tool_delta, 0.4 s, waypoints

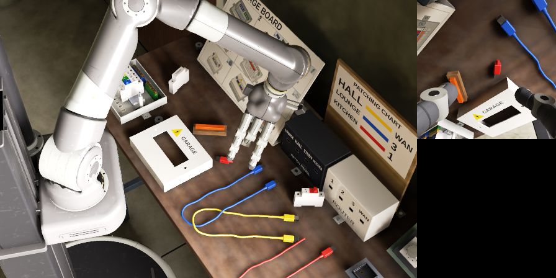R 114 1376 1117, -30 95 7, -24 0 -97, 70, tips 0 -48 176, 30 124 157, 0 46 178, -30 125 157. Camera 1521, 0 79 62, 100 0 0

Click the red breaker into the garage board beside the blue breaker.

R571561478526483562501t500499500i500500500m500500500r500499501
